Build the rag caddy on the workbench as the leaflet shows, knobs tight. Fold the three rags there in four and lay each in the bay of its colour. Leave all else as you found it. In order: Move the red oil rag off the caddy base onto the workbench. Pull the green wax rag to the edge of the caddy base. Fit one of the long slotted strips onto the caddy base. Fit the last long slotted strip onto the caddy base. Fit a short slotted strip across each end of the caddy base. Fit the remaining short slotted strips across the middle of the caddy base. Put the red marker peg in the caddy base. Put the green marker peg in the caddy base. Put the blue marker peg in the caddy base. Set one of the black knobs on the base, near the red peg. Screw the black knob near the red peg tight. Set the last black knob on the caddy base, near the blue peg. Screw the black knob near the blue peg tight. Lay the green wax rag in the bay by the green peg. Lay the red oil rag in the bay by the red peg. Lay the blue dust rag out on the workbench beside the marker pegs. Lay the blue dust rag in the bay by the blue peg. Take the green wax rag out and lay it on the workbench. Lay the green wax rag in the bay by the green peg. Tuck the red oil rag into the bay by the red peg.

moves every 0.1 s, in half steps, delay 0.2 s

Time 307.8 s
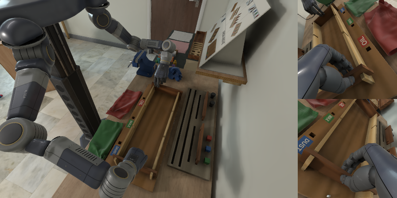C548 R486660304501600505534495594004t515538624i523556625m506556625r490543555l478542551e410596301 L516655426498600496535505594003t515464624i523445626m505445626r490458556l478458551e474626500

hold
hold
Lt503476490i498513495m501514493r500499500
L496500502t503475490
L496504502
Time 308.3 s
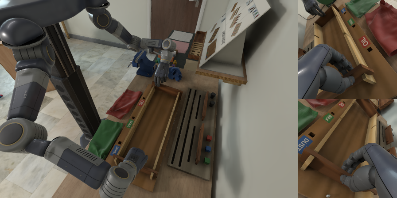C548 R486660304501600505534495594004t515538624i523556625m506556625r490543555l478542551e410596301 L516654426498600496535505594003t515464624i523445626m507445626r490458556l478458551e474626500

L495506503m496513493
L497506503
L499506501
L499506501
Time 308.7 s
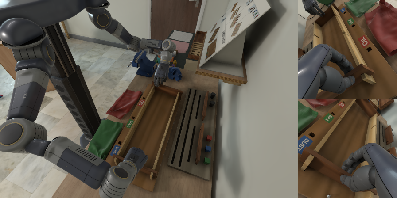C548 R486660304501600505534495594004t515538624i523556625m506556625r490543555l478542551e410596301 L515656426498600496534505594003t515464624i524446626m510446625r490457556l478458551e473626500

L499506501
L499506501
L499506501
L499506501
